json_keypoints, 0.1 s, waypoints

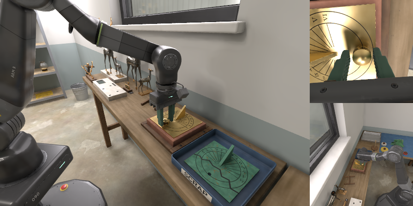R 587 169 61, 0 0 -100, -72 -70 0, 38. Camera 626 -292 383, -15 87 -47, 99 15 -3
{"arm": {"points": [587.4, 169.1, 180.6, 608.0, 188.9, 60.5, 566.5, 148.7, 60.7]}}

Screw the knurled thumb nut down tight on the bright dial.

{"arm": {"points": [587.7, 168.7, 180.1, 590.6, 197.7, 60.1, 584.3, 140.2, 60.0]}}
